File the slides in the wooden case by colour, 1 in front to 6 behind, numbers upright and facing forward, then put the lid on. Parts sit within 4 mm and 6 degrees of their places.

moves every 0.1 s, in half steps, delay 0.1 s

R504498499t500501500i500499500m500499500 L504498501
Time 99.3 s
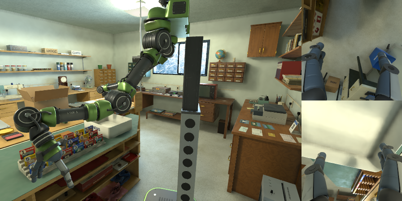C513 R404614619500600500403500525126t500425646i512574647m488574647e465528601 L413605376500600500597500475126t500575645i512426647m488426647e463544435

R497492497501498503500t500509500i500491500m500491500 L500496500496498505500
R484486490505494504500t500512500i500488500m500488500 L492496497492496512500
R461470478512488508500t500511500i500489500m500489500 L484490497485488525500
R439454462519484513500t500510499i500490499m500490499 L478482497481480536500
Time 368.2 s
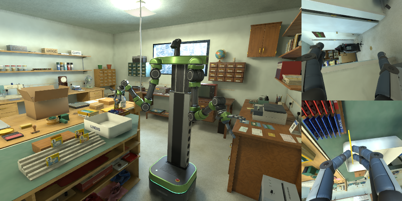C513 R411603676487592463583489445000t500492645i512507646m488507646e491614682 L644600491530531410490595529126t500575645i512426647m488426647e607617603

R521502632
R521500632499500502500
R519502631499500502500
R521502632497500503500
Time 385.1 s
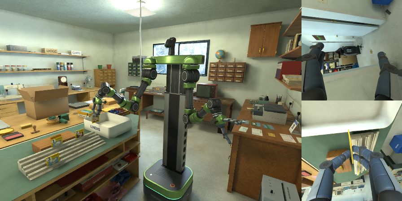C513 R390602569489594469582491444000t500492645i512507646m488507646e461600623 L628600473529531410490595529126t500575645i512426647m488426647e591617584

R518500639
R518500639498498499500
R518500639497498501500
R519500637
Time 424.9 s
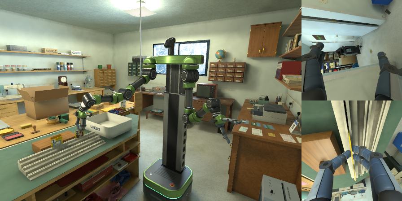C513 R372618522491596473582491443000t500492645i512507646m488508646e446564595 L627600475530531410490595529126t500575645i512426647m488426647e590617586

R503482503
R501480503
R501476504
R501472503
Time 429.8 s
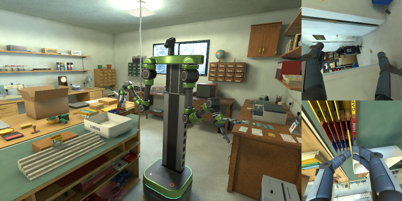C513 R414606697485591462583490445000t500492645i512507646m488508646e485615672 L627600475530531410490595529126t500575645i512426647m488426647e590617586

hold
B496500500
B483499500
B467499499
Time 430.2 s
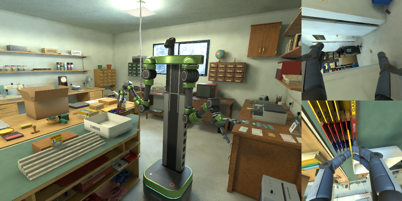C513 R415607699485591462583491445000t500492645i512507646m488508646e486615674 L629601477530531410491595530126t500575645i512426647m488426647e592617588

B456499499
B455499499
B463499500
B478499500
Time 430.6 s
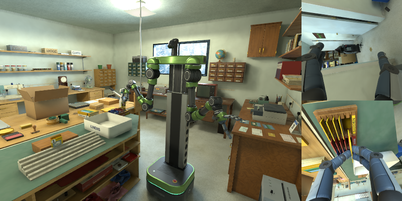C513 R427606716484591461583491444000t500492645i512507646m488508646e496615689 L640599493529530409490595529126t500575645i512426647m488426647e602617603

hold
hold
hold
hold
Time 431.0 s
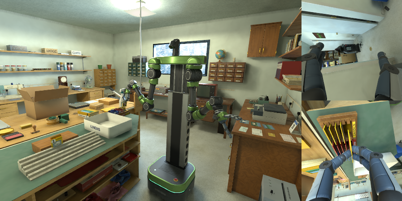C513 R426607714485591462583490444000t500492645i512507646m488508646e497615690 L638600491529531410491595530126t500575645i512426647m488426647e603617603

hold
hold
hold
hold
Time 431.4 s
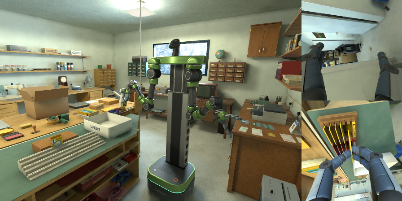C513 R427606716485591462583491444000t500492645i512507646m488508646e497615690 L640600493529531409490595529126t500575645i512426647m488426647e603617604

hold
hold
hold
hold
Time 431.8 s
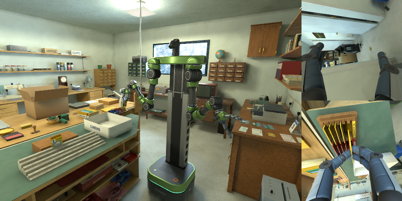C513 R426606715485591462583491444000t500492645i512507646m488508646e497615690 L639600492529531410491595529126t500575645i512426647m488426647e603617604

R501514504497500503500t500507497i500492496
R499530504494498504500
R499542504
R499544504
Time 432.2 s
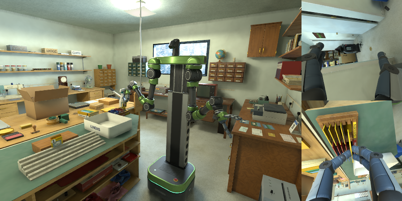C513 R426610716484590460583491445000t500492645i512506646m488508646e500616688 L639600493529531410490595529126t500575645i512426647m488426647e603617604

R501534503
R501522503
hold
hold
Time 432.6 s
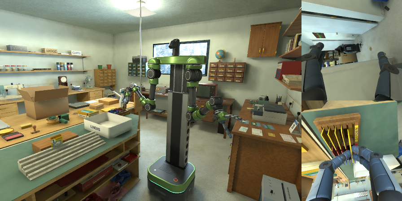C513 R426615716484590459583491445000t500492645i512506646m488508646e503616686 L639600492529531410490595529126t500575645i512426647m488426647e603617604

R500500500
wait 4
R502500501
hold
hold
R502506501499504502500
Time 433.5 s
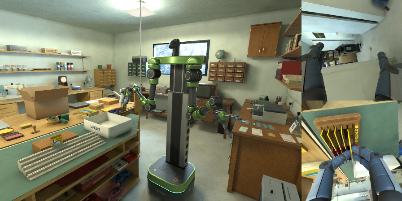C513 R426616716483590459583491445000t500492645i512506646m488508646e503617686 L639600493529531410490595529126t500575645i512426647m488426647e603617604

R503512499499506502500
R503516499
R502516501
R501514503
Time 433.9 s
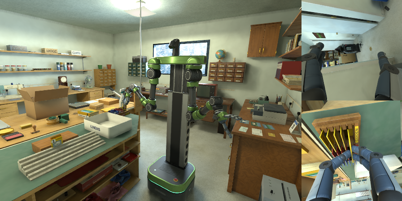C513 R426618715482590460582491443000t500492645i512506646m488508646e505617684 L639600492529531410490595529126t500575645i512426647m488426647e603617604

R503514505
R504512506
R504510506
R503508503503500499500
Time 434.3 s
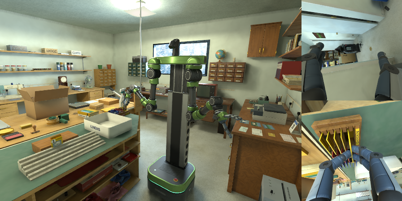C513 R426620716482590460582491443000t500492645i512506646m488508646e506617684 L639600493529531410490595529126t500575645i512426647m488426647e603617604

R502508501506500496500
R499512497508500494500
R497516495508500494500
R496520492510500495500
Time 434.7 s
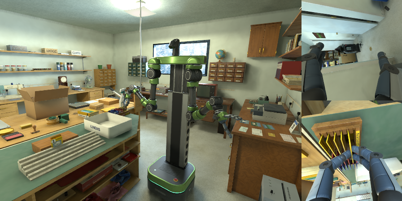C513 R426622716484592463582491443000t500492645i512506646m488508646e507617683 L639600493529531410490595529126t500575645i512426647m488426647e603617604

R497520490513500494500
R496518492512500496500
R496514492511500498500i500493497m500493497
R497512495507500498500
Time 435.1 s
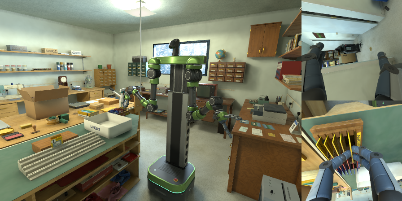C513 R426626714487594470581493442000t500492645i512506646m488508646e508617681 L639600492529531410490595529126t500575645i512426647m488426647e603617604

R499512497505500497500
R500508500
hold
hold
